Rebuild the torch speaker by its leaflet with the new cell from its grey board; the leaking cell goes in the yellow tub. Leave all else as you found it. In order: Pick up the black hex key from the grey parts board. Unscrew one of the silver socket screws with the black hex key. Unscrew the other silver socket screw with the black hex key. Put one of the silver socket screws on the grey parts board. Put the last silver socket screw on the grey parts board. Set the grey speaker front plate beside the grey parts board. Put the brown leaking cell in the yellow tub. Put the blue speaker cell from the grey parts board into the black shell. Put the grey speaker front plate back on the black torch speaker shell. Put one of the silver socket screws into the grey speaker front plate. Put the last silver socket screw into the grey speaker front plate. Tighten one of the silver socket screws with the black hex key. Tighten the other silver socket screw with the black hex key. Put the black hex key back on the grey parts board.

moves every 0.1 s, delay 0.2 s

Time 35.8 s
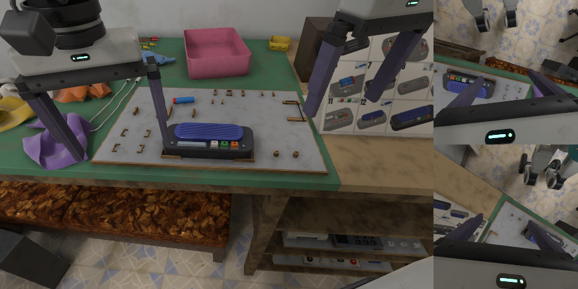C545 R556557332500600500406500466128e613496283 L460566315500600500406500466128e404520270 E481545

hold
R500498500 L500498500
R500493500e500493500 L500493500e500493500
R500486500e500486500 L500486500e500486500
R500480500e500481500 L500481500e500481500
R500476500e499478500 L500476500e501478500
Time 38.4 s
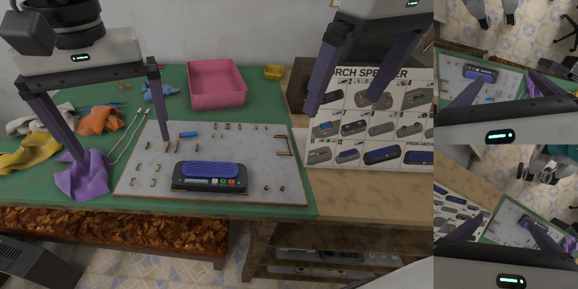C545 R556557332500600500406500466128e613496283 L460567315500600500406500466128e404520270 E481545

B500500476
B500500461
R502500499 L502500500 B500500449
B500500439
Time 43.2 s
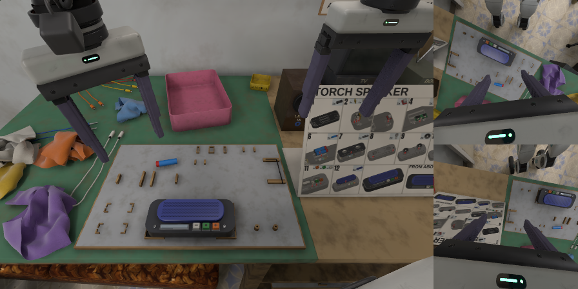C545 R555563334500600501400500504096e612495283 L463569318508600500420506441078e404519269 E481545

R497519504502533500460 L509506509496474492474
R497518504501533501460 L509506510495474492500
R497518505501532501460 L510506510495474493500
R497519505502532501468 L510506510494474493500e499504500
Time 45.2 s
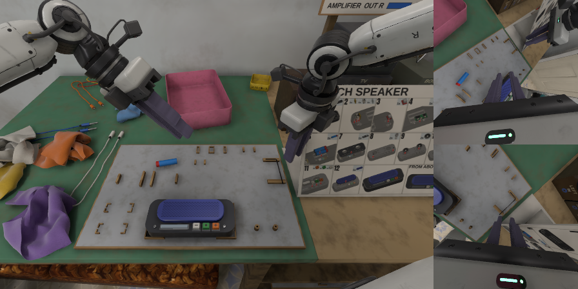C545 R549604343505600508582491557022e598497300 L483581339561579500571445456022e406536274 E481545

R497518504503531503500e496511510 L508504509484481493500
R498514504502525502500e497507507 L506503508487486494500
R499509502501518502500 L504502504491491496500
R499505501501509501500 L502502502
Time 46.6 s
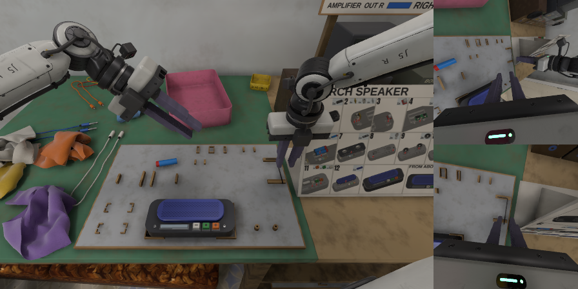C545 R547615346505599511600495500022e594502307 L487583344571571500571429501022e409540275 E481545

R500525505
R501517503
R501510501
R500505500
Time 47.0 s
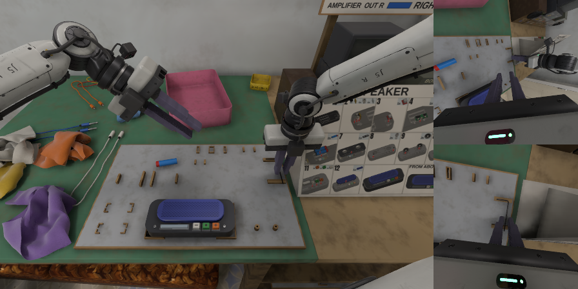C546 R547626348506599510600494500014e590507311 L487583344571571500571429501022e409540275 E481545

hold
hold
R500500500500500500486
hold
hold
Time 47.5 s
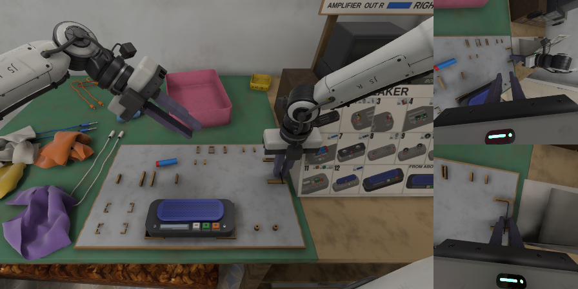C545 R547629348505599511600495500014e589509312 L487583344571571500571429500022e409540275 E481545

hold
hold
hold
R500497500
R499493499
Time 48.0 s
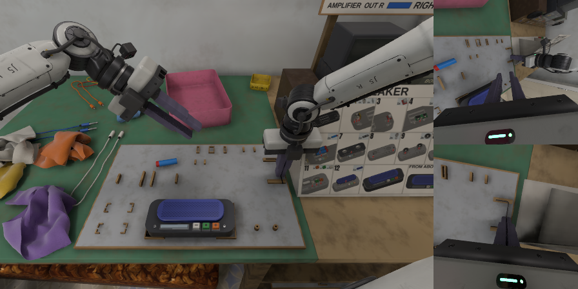C545 R547629348505599511600495500002e589509312 L487583344571571500571429501022e409540275 E481545

R497483498500496502500
R494473497499491505500
R490471497499484508500
R485474497500477511500 L501500499
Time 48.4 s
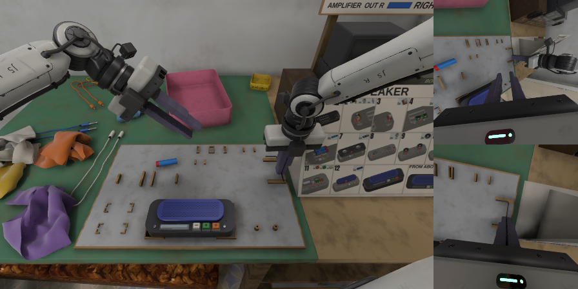C546 R546623347503599511600497505002e591507311 L488583344571571500571429501022e409540275 E481545

R480478498502473513500
R477480497503473514500 L501501500
R474483497505474514500
R471485498507474514500
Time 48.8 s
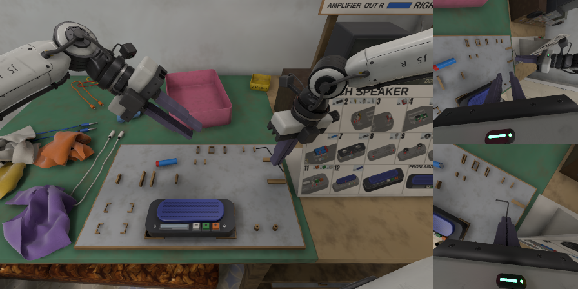C545 R539612346482598510591513538002e603508303 L488583344571571500571429501022e409540275 E481545

R470488499508474514500
R470490499509475514500 L501501500
R469491499511476514500
R469490499513476514500e501509502
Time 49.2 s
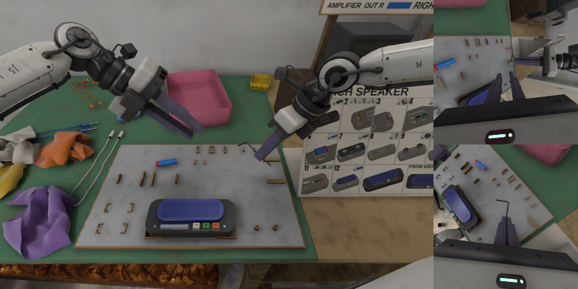C545 R526606345459591508566523572002e611515300 L488584344571571500571429501022e409540275 E481545

R469490499514477515500e500505502
R470490499515478515500e499505503 L501500499
R471490498517479514500e500508503
R471489499517481514500e500511504
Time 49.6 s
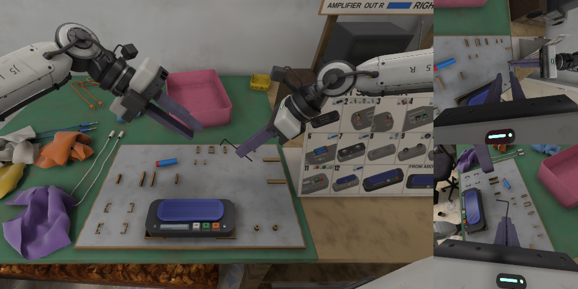C545 R513602345438578506532518593002e612519301 L488584344571571500571429500022e409541275 E481545

R476491499514485511500e498511505
R483494499510490508500e498508504
R491497499
R497499500502499501500
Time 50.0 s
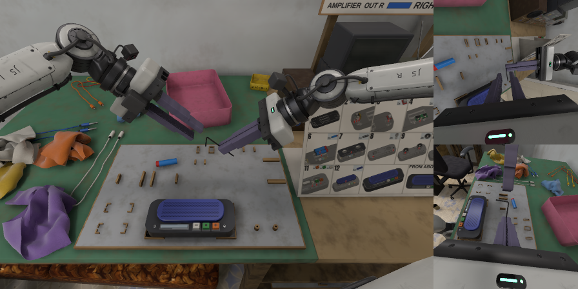C545 R502598344424565505506499600002e610523303 L488584343571571500571429501022e409540275 E481545

hold
R500500499
hold
hold
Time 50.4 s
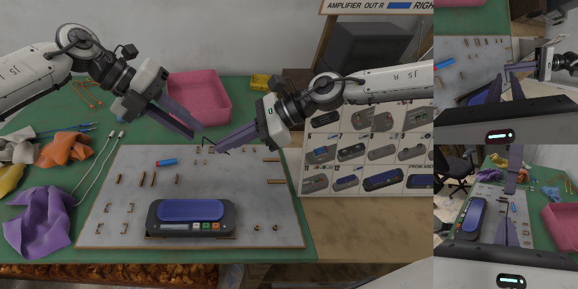C545 R500597344423563505503496600002e610524304 L488584343571571500571429500022e409541275 E481545

hold
L505505500
L510510500
L516516500
L519519500
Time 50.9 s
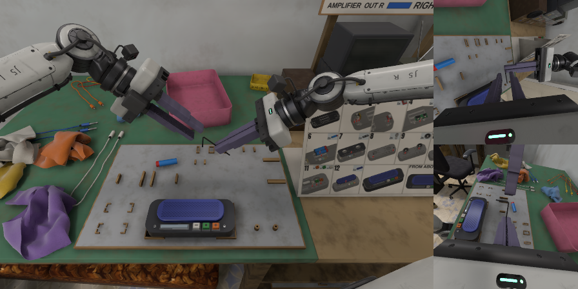C545 R500597344423563505503496600002e610524304 L489585344571571500571429501022e410541276 E481545

L516517500
L511511500
L506507500
L504504500
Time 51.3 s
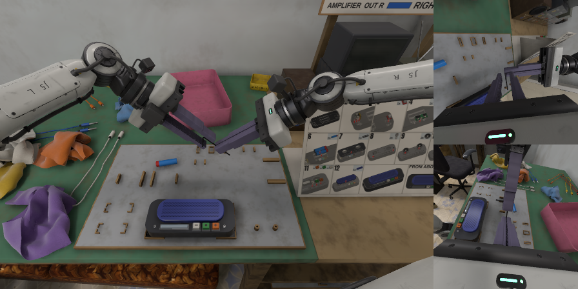C545 R500597344423563505504496600002e610524304 L496592343571571500571429500022e413544277 E481545

hold
hold
L500500500500500499478
hold
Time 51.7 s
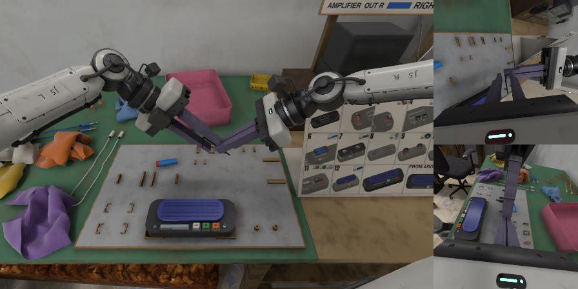C545 R500597344423563505503496600002e610524304 L498594344571571500571429501022e415545278 E481545

hold
hold
hold
hold
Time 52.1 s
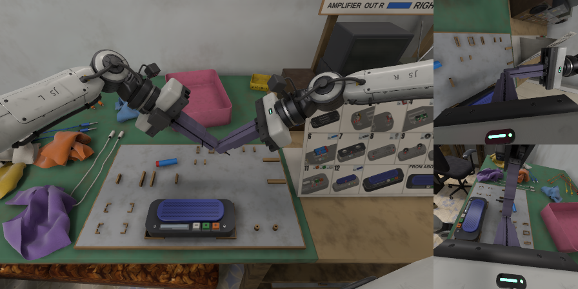C545 R500597344423563505503496600002e610524304 L498594343571570500570429501003e414546277 E481545

R500500500500500500524
hold
hold
hold
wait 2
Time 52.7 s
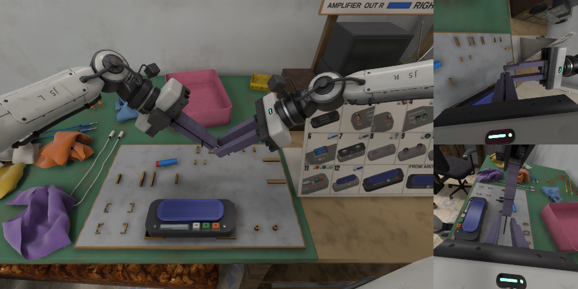C545 R500597344423563505503496600026e610524304 L498594344571570500570429501002e414546277 E481545

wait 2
R503498500
R507494499e504497495
R517486498e512494486 L500500500
R527478496e523497475 L499500499501501501500
R535473491e530505466 L496501494507506502500
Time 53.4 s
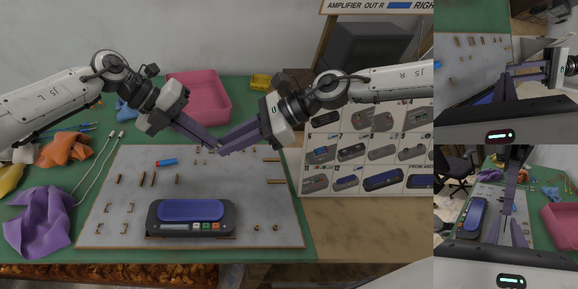C545 R503595344423563505504496600026e611523302 L498594344571570500570429501002e414546277 E481545

R538472488 L492502489514514504500
R531477488 L488503486523524506500
R521484491 L487502484529533508500
R511493495 L486503484531538510500
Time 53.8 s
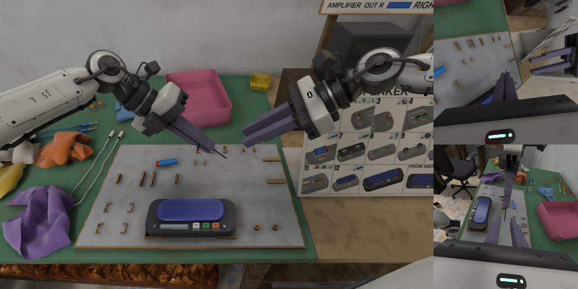C545 R517584340422563506504496600026e623525289 L496594340568573501572433479002e411545276 E481545

L486503484531541510500
L486503483529542510500
L486503483527543510500
L486503484526544510500
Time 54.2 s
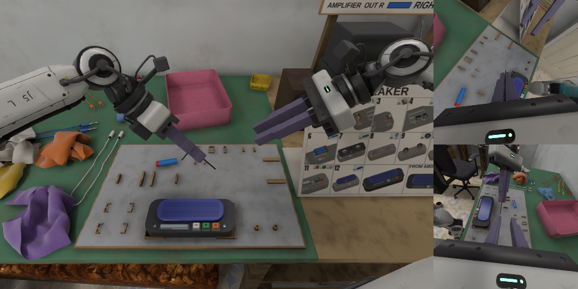C545 R521581338423563505504496600026e628531283 L490595333557582501548468418002e406544273 E481545

L486503484525545510500
L486503483523545510500
L486503483521546510500
L486502484519547510500e495492497
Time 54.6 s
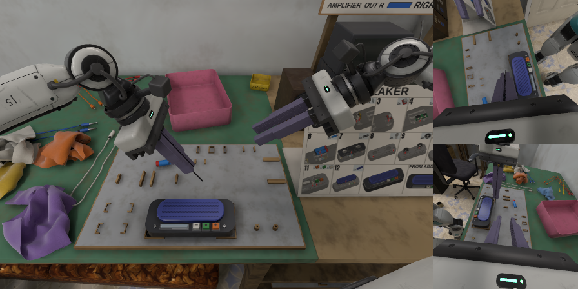C545 R522581338423563505503496600026e627531283 L484597326544590501486508401002e403542271 E481545

L486502484517548510500e497491498
R500499500 L486502483515549510500
L486502483514549510500
L486502484512549510500
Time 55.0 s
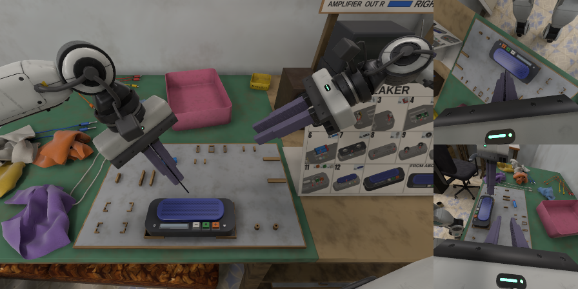C545 R522580338423563505503496600026e627530283 L478597319531595500424525440002e400539270 E481545

L486502484510550510500
L486502484508551510500
L486503484507551510500
L486505484505550510500e499492499
